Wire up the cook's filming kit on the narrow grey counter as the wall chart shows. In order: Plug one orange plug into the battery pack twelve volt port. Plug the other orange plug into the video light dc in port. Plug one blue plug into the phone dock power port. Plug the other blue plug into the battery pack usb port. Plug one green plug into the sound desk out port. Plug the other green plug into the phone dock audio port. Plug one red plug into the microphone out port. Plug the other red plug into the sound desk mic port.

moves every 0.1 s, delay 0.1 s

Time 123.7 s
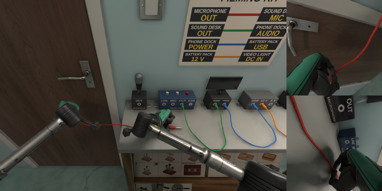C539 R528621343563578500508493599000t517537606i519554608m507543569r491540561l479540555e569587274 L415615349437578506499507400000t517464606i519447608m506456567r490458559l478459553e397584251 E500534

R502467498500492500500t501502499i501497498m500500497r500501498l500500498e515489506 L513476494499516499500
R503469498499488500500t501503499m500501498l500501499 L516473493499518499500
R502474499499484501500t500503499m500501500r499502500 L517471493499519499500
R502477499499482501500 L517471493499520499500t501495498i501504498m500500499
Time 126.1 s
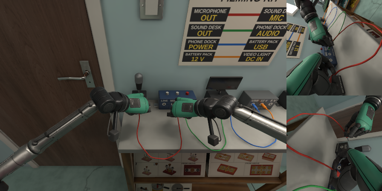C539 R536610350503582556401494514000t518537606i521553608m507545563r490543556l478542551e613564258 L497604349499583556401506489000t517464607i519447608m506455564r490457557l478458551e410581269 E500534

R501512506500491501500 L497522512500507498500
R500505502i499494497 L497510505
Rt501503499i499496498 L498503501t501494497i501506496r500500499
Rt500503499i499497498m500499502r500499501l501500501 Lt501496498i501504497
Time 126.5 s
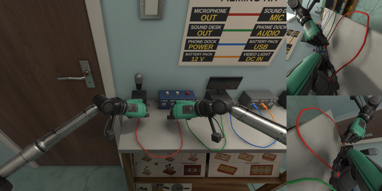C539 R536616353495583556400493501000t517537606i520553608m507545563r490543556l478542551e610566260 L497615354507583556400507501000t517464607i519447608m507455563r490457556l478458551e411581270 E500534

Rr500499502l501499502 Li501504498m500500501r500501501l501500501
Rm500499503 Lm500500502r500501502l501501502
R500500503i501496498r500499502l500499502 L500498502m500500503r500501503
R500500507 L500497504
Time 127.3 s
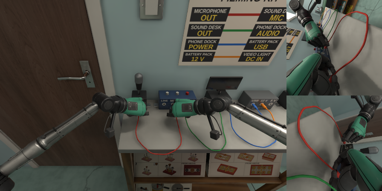C539 R537616357495583556400493501000t517537607i519553609m507544566r490541559l478540554e608567262 L496614356506583556400507501000t517464607i519447608m507455566r490458559l479459553e412581271 E500534

R498496503 L500499503
R496493501 L501498502
hold
hold
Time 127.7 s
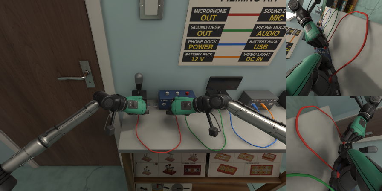C539 R536615358495583556400493501000t517537607i519553609m507544566r490541559l478540554e607567264 L497613358506583556400507501000t517464607i519447608m507455566r490458559l479459553e413580272 E500534

R500499500 L500500500
hold
hold
hold
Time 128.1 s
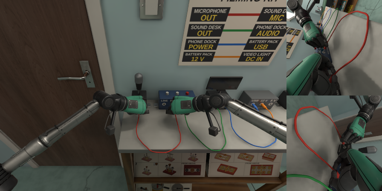C539 R536614358495583556400493501000t517537607i519553609m507544566r490541559l478540554e607567264 L497613358506583556400507501000t517464607i519447608m507455566r490458559l479459553e413580272 E500534

R500499502t501506497i501494496 L500499502t501494498i501506497
R500499504m500500498r500501498l500501499 L500499504t501494497m500500499r500499498l500499499
R500499506l500501498 L500500506i501506496m500500498
R500499506m500501498 L500500506t501493497m500500497r500499498l500499498
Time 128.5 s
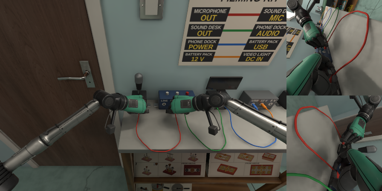C539 R536614359495583556400493501000t517537607i519553609m507544565r490542558l478541553e607567264 L497613359506583556400507501000t517464607i520447609m507455566r490458558l478459553e414580273 E500534

R500499506m500501498r499501498 L500499506
R501499507t501508496i501493496l500500499 L500499506i501506496r500500499
R501500509t501509496i501492495 L500499508t501492496i501508496
R501500510t501510495i502490494 L499500509t501491495i501509495
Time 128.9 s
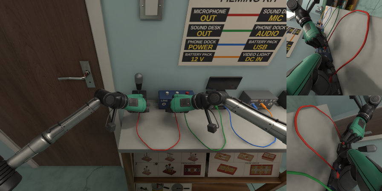C539 R536614362495583556400493501000t518537606i520553608m507545563r490543556l478541551e606568266 L497613361506583556400507501000t518463606i520447608m507455563r490457557l478458551e415580274 E500534

R501500509t501511494 L499501509t500489494i500510494
R502499509t501512494i502488493 L499500508t501488494i501511493
R502499510t501512494 L499499509t500487493
R501499512i503488492 L499500511
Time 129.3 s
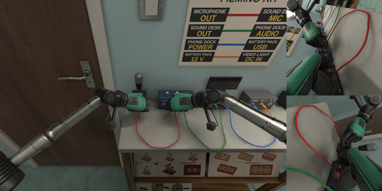C539 R536614364495583556400493501000t519538606i519553608m507545563r489543556l478541551e604568268 L497613364506583556400507501000t519463606i520447608m507455563r490457556l478458551e416579276 E500534

R501500513 L499500513
R502500514 L498499514t500488494
R502499515 L498499516
R502499514 L499500513
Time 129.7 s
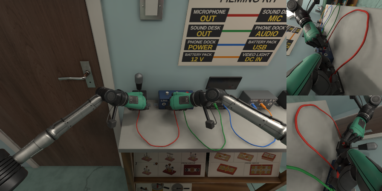C538 R535614366495583556400493501000t519538605i519553608m507545563r489543556l478541551e603568270 L497614366507583556400507501000t519463605i519447608m507455563r490457556l478458551e418579277 E500534

L499499510
hold
hold
R501499506 L499499505
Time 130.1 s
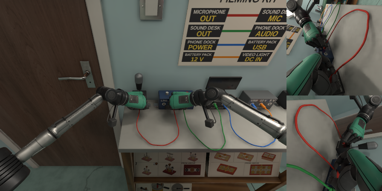C538 R535614367494583555400493500000t519538605i519553608m507545563r489543556l478541551e602569271 L497614367506583555400507501000t519463605i519448608m507455563r490457556l478458551e418579278 E500534

R500500502 L500500502
R499500499 L500500499
R499500497500500500500 L500500497
hold
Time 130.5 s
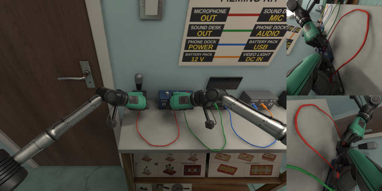C539 R535614365495583556400493501000t518538606i519553608m507545563r489543556l478541551e603568268 L497614365506583556400507501000t518463606i519447608m507455563r490457556l478458551e417579276 E500534

L500500498t501491496i502508495r500499499
Rt500508496i502491495 Lt500494498i501506497m500499499
Rt500505498i501494497 Lt500494497
Rt500506497 Lt500492496i497507495
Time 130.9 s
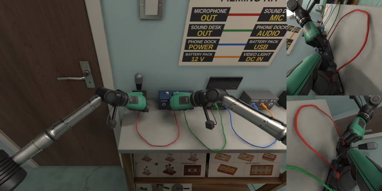C539 R535614365495583556400493501000t518538606i519553608m507545563r489543556l478541551e603568268 L497614365506583556400507501000t518463606i522447609m507455563r490456556l478458551e417579275 E500534

Lt501491495i500509494
Ri501493496 Lt502490495i502509494m500500501
Rt500504498i501497497m500500502r500499502l501500501 L500500500t501494497i500505496m500501503r499501502l500501501
Rt500498501i500505499m500499503r500500504l501499503 Lt500501499i496496498m500501506r500502506l501501503
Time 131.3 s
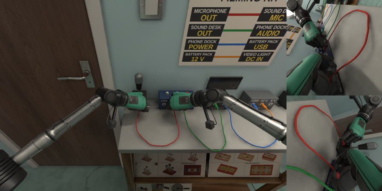C539 R535614365495583556400493501000t518537606i519553608m507545563r489543556l478541551e603568268 L497614365506583556400507501000t518463606i522448608m507454563r490456556l478458551e417579275 E500534

Rt500494501i499510500m499499509r501498508l501497506 Lt500506500i497490499m500502508r500504507l501502507
Rt500493501i498510500m499500506r500499505l501498507 Lt501507501i499490500m500501509r500502507l500501505
Rt500494501i499506500m499500506 Lr500501505l500501502
R500500501t500498500m500500502r500500502 Lt500502500m500500502r500500502l500500502
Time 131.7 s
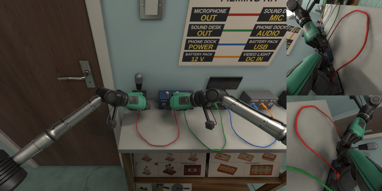C539 R535614365495583556400493501007t517531607i518563608m506544571r490541563l479539558e603568268 L497614365506583556400507501006t518469606i518438608m507457572r490460564l478460557e417579275 E500534

Rm500500502r500500502 Lm500500501r500500502
Rt500500499m500500502 Lr500500501
Rr500499501 Ll500500501
R501498499r500499501 L500498500
R501491497m500500501e505493500 L500491497
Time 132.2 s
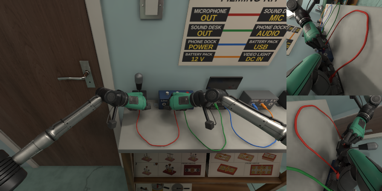C539 R535614365495583556400493501008t518531606i518564608m506544573r490541565l479539559e603568268 L497614365506583556400507501008t518470606i518436608m507457574r490460566l478460559e417579275 E500534

R501483493 L499482493
R505475485500503500500 L495475484500498500500
R509473475500506500500 L491473476500495500500
R513474470500509500500 L487475470500491501500
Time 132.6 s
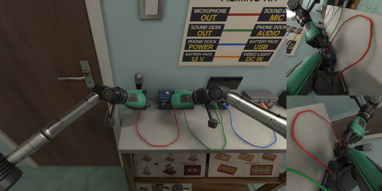C539 R536608362496583556400493503008t517531606i518564608m506544574r490540566l479539559e607565266 L496607361506583556400507500008t518470606i518436608m507457574r490460566l478460559e414578274 E500534

R515477468500511500500 L485477468500488501500
R516479467500512500500 L484479468500487500500
R515480467499512500500 L483480468500488500500
R515480469499512500500 L484481468500488500500
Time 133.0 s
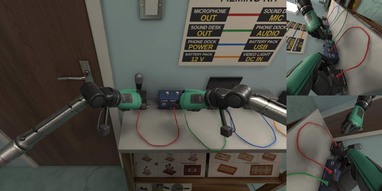C539 R543598348505582557402493518008t517531606i518564608m506544574r490540566l479539559e618557255 L489597348497582557402507484008t518470606i518436608m507457574r490460566l478460559e404578267 E500534

R514481471500511500500 L485482471499489500500
R511486478500508500500 L489487478499491501500
R507492486499505500500 L493491486500494501500
R503497494 L497496494
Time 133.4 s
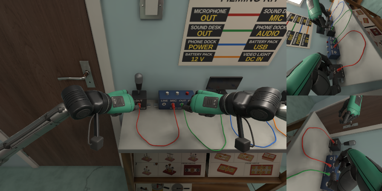C539 R549590336513582555406493533008t517531606i518564608m506544574r490540566l479539559e625548244 L483590337489582555405508469008t518470606i518436608m507457574r490460566l478460559e397577261 E500534

hold
hold
L500500500
hold
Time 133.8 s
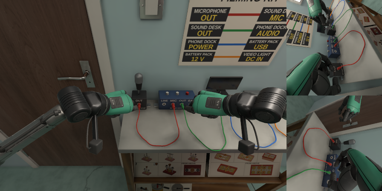C539 R550589335514583554406493535008t517531606i518564608m506544574r490540566l479539559e625546242 L482589335487582555406507467008t518470606i518436608m507457574r490460566l478460559e397576260 E500534

hold
hold
hold
hold
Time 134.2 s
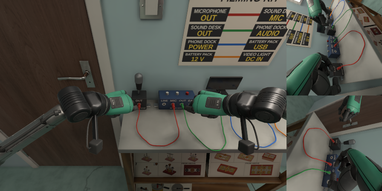C539 R550589335514583554406493534008t517531606i518564608m506544574r490540566l479539559e625546242 L482589335487582555406507467008t518470606i518436608m507457574r490460566l478460559e397577261 E500534

hold
hold
hold
hold
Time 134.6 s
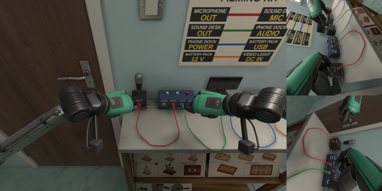C539 R550589335514583554406493534008t517531606i518564608m506544574r490540566l479539559e625546242 L482589335487582555406507467008t518470606i518436608m507457574r490460566l478460559e397577261 E500534

done
